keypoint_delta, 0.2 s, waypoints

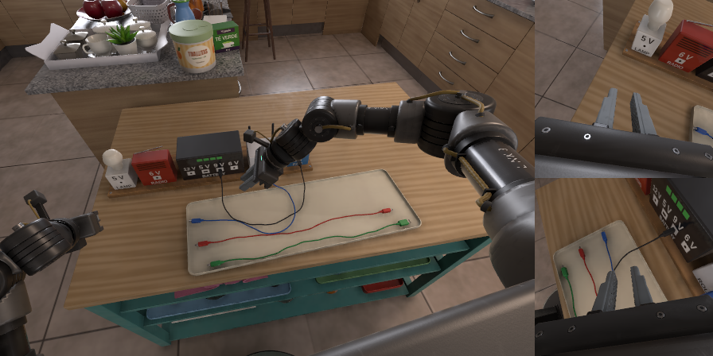R -62 570 463, -63 78 2, 4 0 100, 22. L -447 569 339, -25 71 66, 94 -1 35, 22. Camera 712, 0 77 64, 100 0 0

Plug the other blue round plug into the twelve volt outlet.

R449500497504500488497500488 L469500461484499497486499490
